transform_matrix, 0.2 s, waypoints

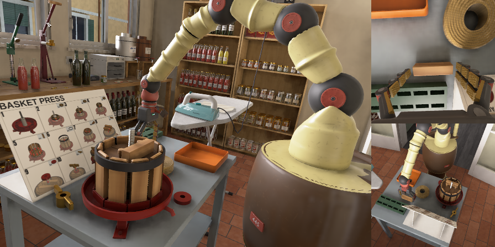R 421 -534 36, 0 0 -100, 73 69 0, 124. Base. Camera 644 467 460, -36 -89 -29, -93 34 11
matrix: -0.686 0.727 0.004 0.421 0.727 0.686 0.001 -0.534 -0.002 0.004 -1.000 0.036; gripper: 0.124
base: 0.000 0.000 0.000

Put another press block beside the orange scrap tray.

matrix: -0.686 0.727 0.004 0.422 0.727 0.686 0.001 -0.534 -0.002 0.004 -1.000 0.041
